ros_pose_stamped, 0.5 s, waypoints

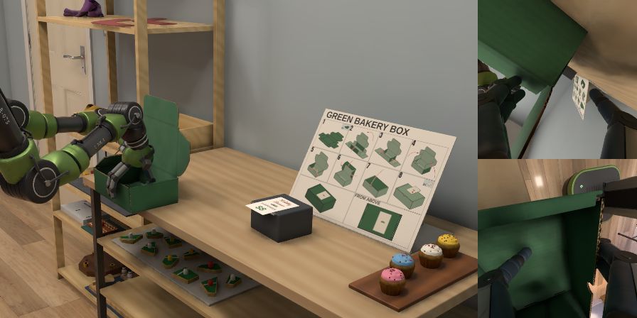R 539 -39 33, -26 11 -96, -96 9 27, 80, tips 0 -49 145, 12 48 147, -12 48 147. L 682 100 83, -13 -97 -19, 87 -2 -49, 102, tips 0 59 146, 12 -62 146, -12 -58 147. Base. Camera -259 -1477 614, 62 74 -28, 77 -64 1
right_pose: {position: {x: 0.5385, y: -0.0392, z: 0.0327}, orientation: {x: 0.661, y: -0.737, z: -0.128, w: 0.058}}
right_gripper: {position: 0.0799}
right_thumb: {thumb_x: 0.0000, thumb_y: -0.0493, thumb_z: 0.1455}
right_index: {index_x: 0.0115, index_y: 0.0476, index_z: 0.1468}
right_middle: {middle_x: -0.0115, middle_y: 0.0479, middle_z: 0.1466}
left_pose: {position: {x: 0.6821, y: 0.1001, z: 0.0827}, orientation: {x: 0.427, y: 0.641, z: -0.571, w: 0.283}}
left_gripper: {position: 0.1024}
left_thumb: {thumb_x: 0.0000, thumb_y: 0.0594, thumb_z: 0.1460}
left_index: {index_x: 0.0115, index_y: -0.0619, index_z: 0.1457}
left_middle: {middle_x: -0.0115, middle_y: -0.0583, middle_z: 0.1470}
base: {forward: 0.0000, left: 0.0000, turn_left: 0.000}

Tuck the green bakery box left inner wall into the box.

right_pose: {position: {x: 0.5348, y: -0.0401, z: 0.0161}, orientation: {x: 0.658, y: -0.733, z: -0.152, w: 0.080}}
right_gripper: {position: 0.0967}
right_thumb: {thumb_x: 0.0000, thumb_y: -0.0654, thumb_z: 0.1445}
right_index: {index_x: 0.0115, index_y: 0.0480, index_z: 0.1468}
right_middle: {middle_x: -0.0115, middle_y: 0.0481, middle_z: 0.1470}
left_pose: {position: {x: 0.6845, y: 0.0898, z: 0.0635}, orientation: {x: 0.456, y: 0.645, z: -0.543, w: 0.286}}
left_gripper: {position: 0.0985}
left_thumb: {thumb_x: 0.0000, thumb_y: 0.0596, thumb_z: 0.1460}
left_index: {index_x: 0.0115, index_y: -0.0531, index_z: 0.1479}
left_middle: {middle_x: -0.0115, middle_y: -0.0585, middle_z: 0.1469}
